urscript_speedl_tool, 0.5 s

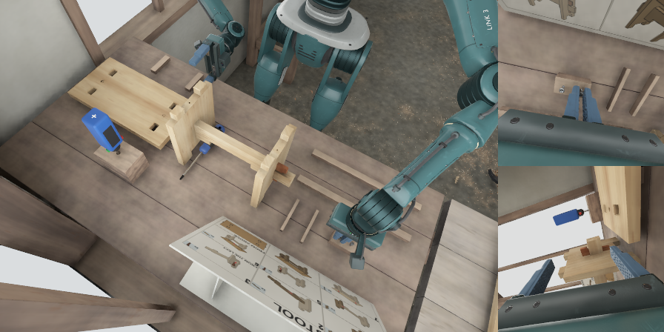R -111 628 600, -46 -1 -89, 5 100 -4, 100. L 268 706 171, 0 100 0, -86 0 52, 8. Base. Camera 750, 5 89 45, 100 -6 0

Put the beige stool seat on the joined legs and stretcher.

speedl(in_tool([0.234, -0.013, -0.024, -0.20, -0.12, -0.36]), a=5) # right
rq_move(24) # right
speedl(in_tool([0.000, 0.000, 0.000, 0.00, 0.00, 0.00]), a=5) # left
rq_move(255) # left
set_base([0.000, 0.000, 0.000])
